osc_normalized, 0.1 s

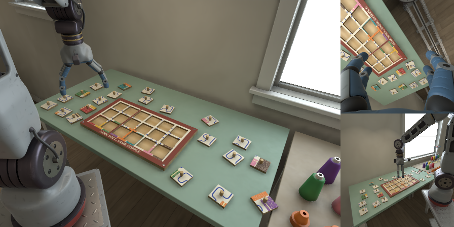R 598 -147 239, 0 0 -100, 3 100 0, 122, tips 18 -69 147, 18 69 147, -18 69 147, -18 -69 147. Base. Camera -123 -160 604, 74 -32 -59, -39 -92 1

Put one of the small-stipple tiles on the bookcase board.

[-0.095, -0.089, -0.023, 0.001, 0.000, -0.075, -0.65, 0.000, 0.016, 0.001, 0.000, -0.020, 0.001, 0.000, -0.020, 0.001, 0.000, 0.020, 0.001, 0.000, 0.000, 0.000]
